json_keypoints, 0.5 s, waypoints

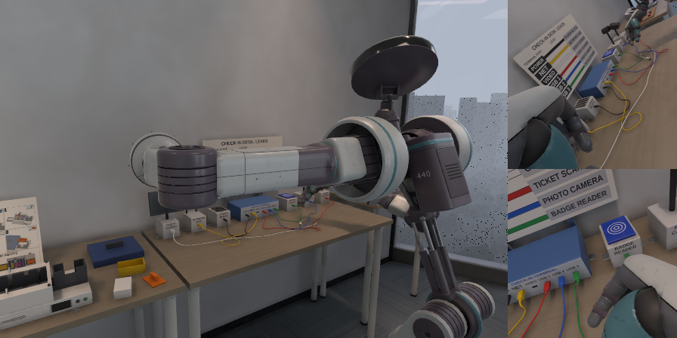R 755 -258 926, 5 74 -66, 90 -33 -30, 9, tips 21 37 154, 23 79 154, 9 54 93. L 595 492 1086, 15 -10 -98, -60 78 -17, 9, tips 24 -38 133, 26 -80 135, 9 -54 93. Base. Camera -509 935 1425, 81 -56 -18, -57 -82 0
{"right": {"points": [748.1, -347.5, 1005.4, 741.5, -253.3, 930.0, 767.6, -262.9, 921.3], "thumb": [21.3, 37.2, 153.5], "index": [23.5, 79.2, 154.5], "middle": [8.5, 54.3, 93.0]}, "left": {"points": [577.3, 504.8, 1204.5, 586.0, 503.7, 1084.0, 603.5, 481.1, 1088.9], "thumb": [24.3, -37.6, 133.3], "index": [26.2, -79.6, 135.2], "middle": [8.8, -54.4, 92.8]}, "base": [0.0, 0.0, 0.000]}

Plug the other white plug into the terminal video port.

{"right": {"points": [785.9, -366.8, 977.8, 735.4, -282.9, 907.0, 762.8, -273.7, 904.2], "thumb": [21.2, 37.4, 153.5], "index": [23.3, 79.6, 154.7], "middle": [8.5, 54.3, 92.8]}, "left": {"points": [577.8, 504.8, 1204.3, 586.3, 503.8, 1083.8, 603.8, 481.1, 1088.7], "thumb": [24.4, -37.0, 133.5], "index": [25.7, -80.0, 135.0], "middle": [8.8, -54.4, 92.9]}, "base": [0.0, 0.1, 0.000]}
